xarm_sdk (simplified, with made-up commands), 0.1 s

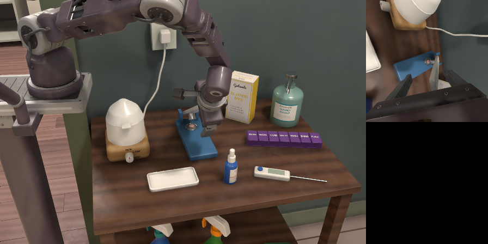R 471 69 115, -5 66 -75, -14 74 66, 92. Camera 360 -835 698, 5 83 -55, 100 -7 0
arm.set_servo_cartesian([471.0, 68.9, 115.3, 138.9, 3.0, -172.2])
arm.set_gripper_position(712)

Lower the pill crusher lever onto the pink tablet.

arm.set_servo_cartesian([475.0, 54.3, 132.1, 149.0, 5.3, -172.9])
arm.set_gripper_position(643)
